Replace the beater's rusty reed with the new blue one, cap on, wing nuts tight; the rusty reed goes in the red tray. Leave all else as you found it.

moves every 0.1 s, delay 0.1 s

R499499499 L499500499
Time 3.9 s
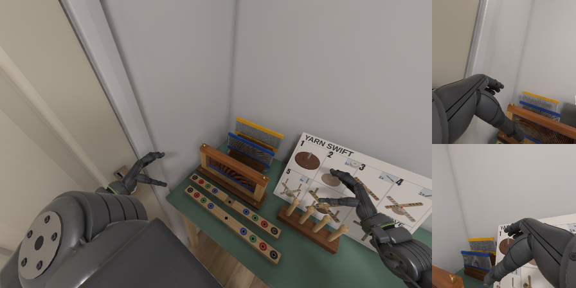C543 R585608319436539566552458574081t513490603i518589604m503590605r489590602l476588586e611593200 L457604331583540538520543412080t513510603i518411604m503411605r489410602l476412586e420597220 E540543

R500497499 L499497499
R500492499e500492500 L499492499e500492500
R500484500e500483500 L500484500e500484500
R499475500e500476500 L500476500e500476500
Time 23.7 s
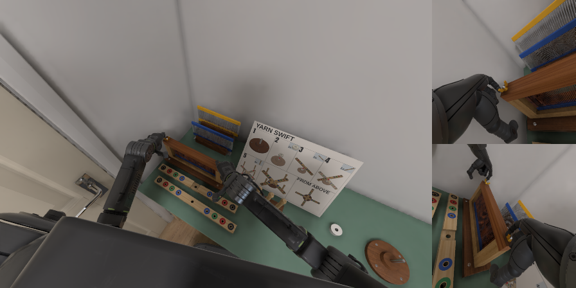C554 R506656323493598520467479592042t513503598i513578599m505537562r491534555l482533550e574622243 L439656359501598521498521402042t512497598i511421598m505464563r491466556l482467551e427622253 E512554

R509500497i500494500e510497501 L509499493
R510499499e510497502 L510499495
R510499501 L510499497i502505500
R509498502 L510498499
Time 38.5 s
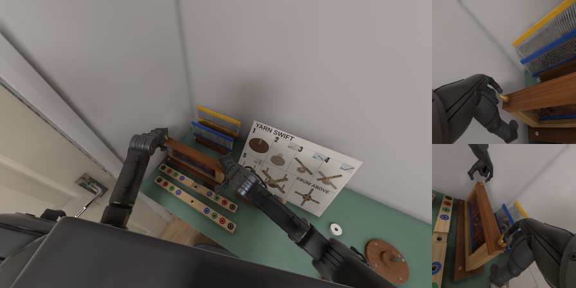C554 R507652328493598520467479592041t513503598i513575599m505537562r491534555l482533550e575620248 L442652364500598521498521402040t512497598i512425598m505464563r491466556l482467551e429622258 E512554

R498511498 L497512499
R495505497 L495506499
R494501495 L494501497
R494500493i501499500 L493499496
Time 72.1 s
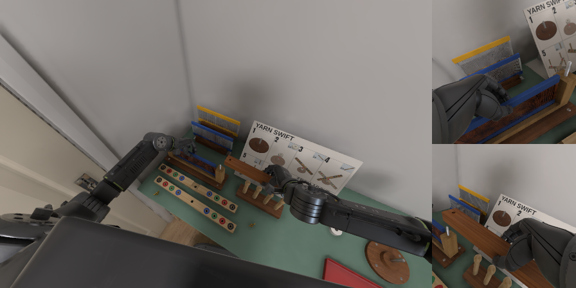C554 R545636311464591521534492594029t513518604i517561605m503559605r490556602l477557592e619583247 L473659352533593481451500413004t513470604i520453605m505453605r492466548l482466544e414612273 E512554

hold
hold
L500498499
Lr499499499
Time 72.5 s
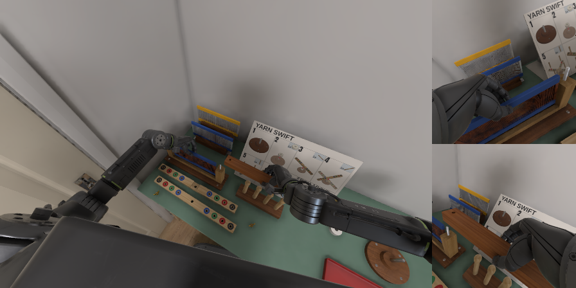C554 R545636311464591521534492594029t513518604i517561605m503559605r490556602l477557592e619583247 L473656352533593481451500413004t513470604i520453605m505453605r492466548l482465543e414611273 E512554

Rt500522494m501492497r500496499
L499498497
L497498494
L494498489
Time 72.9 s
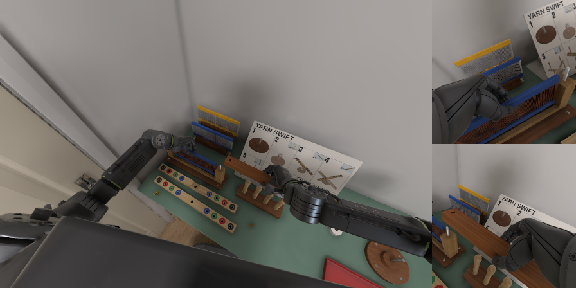C554 R545636311464591521534492594029t512518604i517561605m504558605r489556602l477557592e619583247 L473656351533593481451500413004t513470604i520453605m505453605r491465547l482465543e413611273 E512554

L491499483
L488497478
L486497474
L483494470
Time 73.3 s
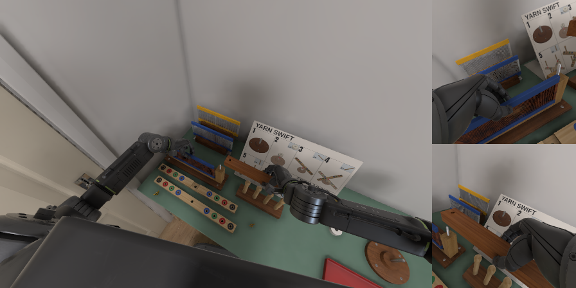C554 R545636311464591521534492594029t512518604i517561605m504558605r489556602l477557592e619583247 L470656346533593482451500413004t513470604i520453605m505453605r491465547l482465543e408610267 E512554

L480491464
L477487460
L476484457
L479485461
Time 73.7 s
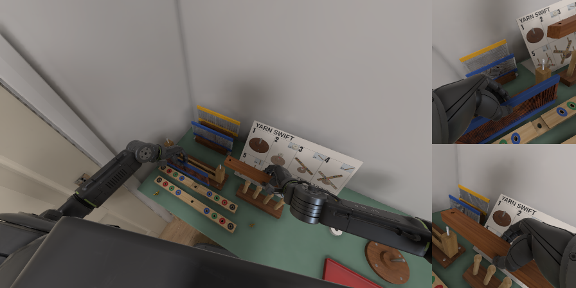C554 R545636311464591520534492594029t512518604i517561605m504558605r489556602l477557592e619583247 L464653335533593482451500413004t513470604i520453605m505453605r491465547l482465543e400607259 E512554

L484488470
L490492481
R500499500
hold
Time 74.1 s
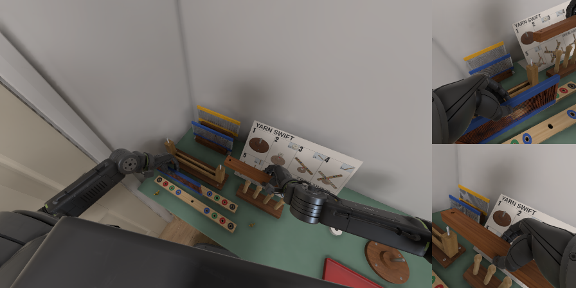C554 R545636312464591521534492594029t512518604i517561605m504558605r489556602l477557592e619583247 L458649324533593482451500413004t513470604i520452605m505453605r491465547l482465543e392600250 E512554

L500499498
hold
Li498507498r500499500
B499499499
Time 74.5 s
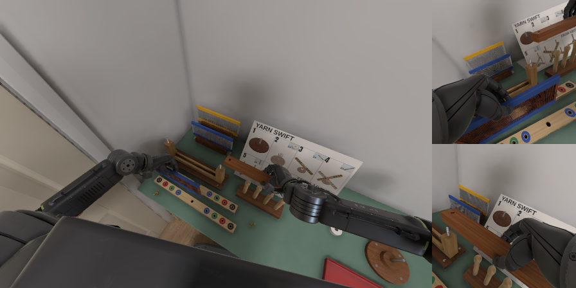C554 R544636312464591521534492594029t512518604i517561605m504558605r489556602l477557592e619583247 L458649323533593482451500413004t513470604i520453605m505453605r491465547l482465543e392599249 E512554

B497494498
Rt502523494 B495487496
B492480494
B488473491
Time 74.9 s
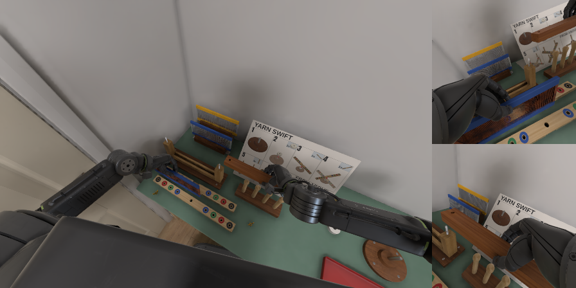C554 R545635311464591520534492594029t512518604i517561605m504558605r489556602l477557592e621583247 L458649323533593481451500413004t512470604i519453605m505453605r491464547l482465543e393599248 E512554

B485466489
B483461487
B481456486
B478451484
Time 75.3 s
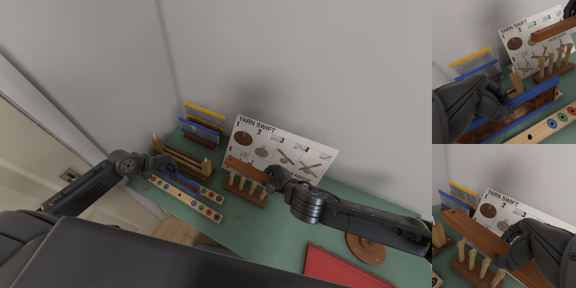C554 R545636311464591521534492594029t513518605i517561605m504558605r489556602l477557592e620583247 L458649323533593481451500413004t512470604i519453605m505453605r491464547l482465543e392599249 E512554

B476446483
B475442481
B473439480
B472436479
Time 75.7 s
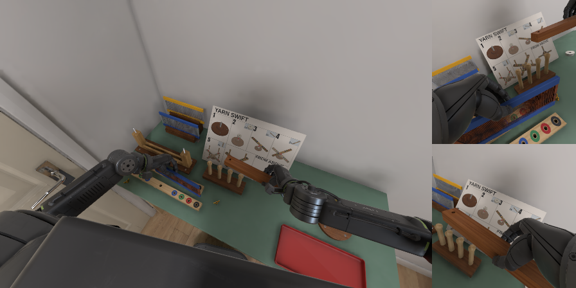C554 R545636311464591520534492594029t513518605i517561605m504558605r489556602l477557592e620583247 L458649323533593481451500413004t512470604i519453605m505453605r491464547l482465543e392599249 E512554

B471435479
B471434479
B470433478
B470433478
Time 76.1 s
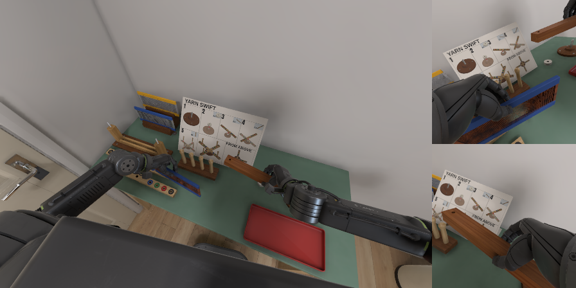C554 R544636311464591521534492594029t513518605i517561605m504558605r489556602l477557592e619583247 L458649323533593481451500413004t512470604i519453605m505453605r491464547l482465543e391599249 E512554

B471435479
B472437480
B473439480
B474443481
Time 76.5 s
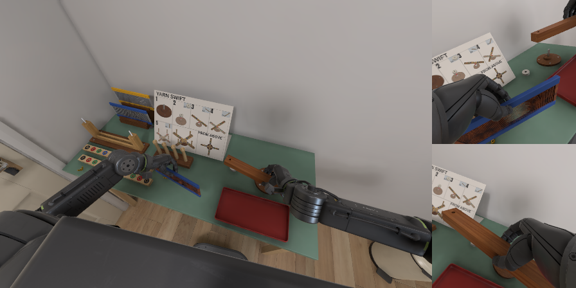C554 R544636312464591521534492594029t513518605i517561605m504558605r489556602l477557592e619583248 L457649323533593482451500413004t512470604i519453605m505453605r491464547l482465543e391599249 E512554

B476447483
B479451484
B481456485
B483461487
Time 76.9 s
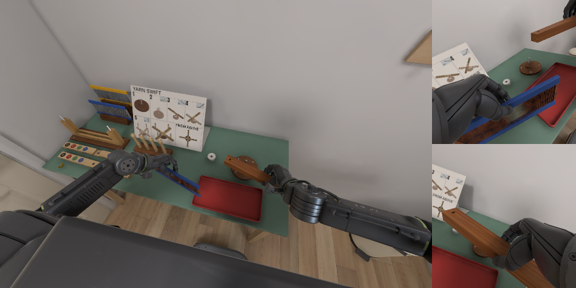C554 R544636312464591521534492594029t513518605i517561605m504558605r489556602l477557592e619583248 L457649324533593482451500413004t512470604i519453605m505453605r491464547l482465543e391599250 E512554

B486467490
B489474492
B491480494
B494487496
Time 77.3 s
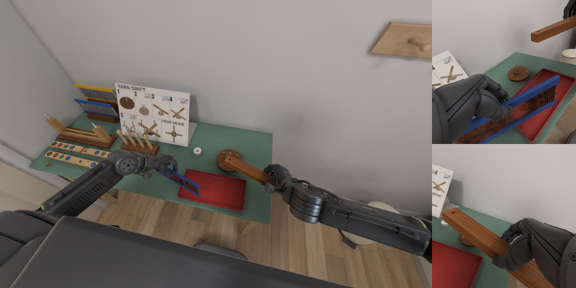C554 R544636312464591521534492594029t513518605i517561605m504558605r489556602l477557592e619583247 L457649324532593482451500413004t512470604i519453605m505453605r491464547l482465543e391599250 E512554

B498494498
hold
hold
hold
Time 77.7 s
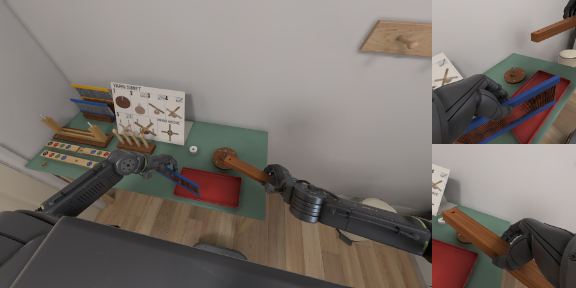C554 R544636312464591521534492594029t513518605i517561605m504558605r489556602l477557592e619583248 L457649324533593482451500413004t512470604i519453605m505453605r491464547l482465543e391599250 E512554

hold
hold
hold
hold
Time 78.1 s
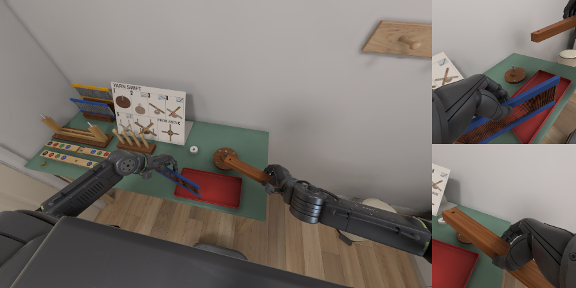C554 R544636312464591521534492594029t513518605i517561605m504558605r489556602l477557592e619583247 L458649323533593482451500413004t512470604i519453605m505453605r491464547l482465543e391599249 E512554

hold
L510502501502498499500
L522504503505495498500
L539508506509492497500
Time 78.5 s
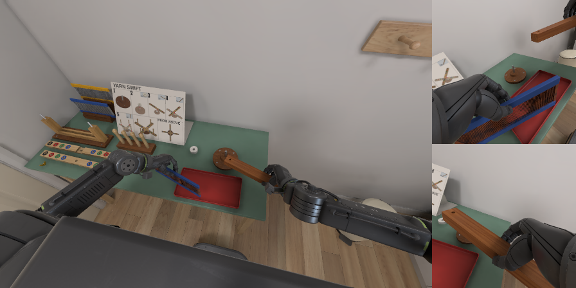C554 R545636312464591520534492594029t513518605i517561605m504558605r489556602l477557592e619583247 L459649324533593482451500413004t512470604i519453605m505453605r491464547l482465543e392599249 E512554

L551510508512489496500
L559512510514488495500
L562512510514487495500
L561512510514487495500
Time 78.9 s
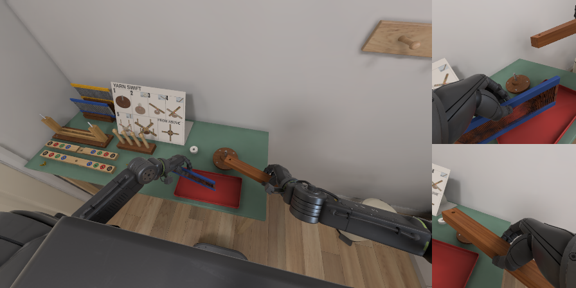C554 R544636312464591521534492594029t513518605i517561605m504558605r489556602l477557592e619583247 L477654328539592500464515408004t512470604i519453605m505453605r491464547l482465543e412616244 E512554

L556513507515487494500
L540516500517490494500
L523520492518493495500
L509520488517497496500
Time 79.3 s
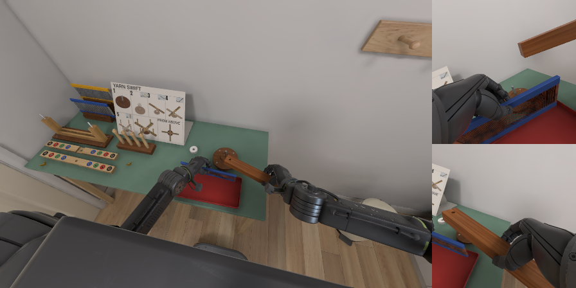C554 R544636312464591521534492594029t513518605i517561605m504558605r489556602l477557592e619583247 L494659331544587522478534409004t512470604i519453605m505453605r491464547l482465543e432624235 E512554

L501517487514499497500
L498510491t501488496i499507496m500506497
L498504495504500499500
L499501498
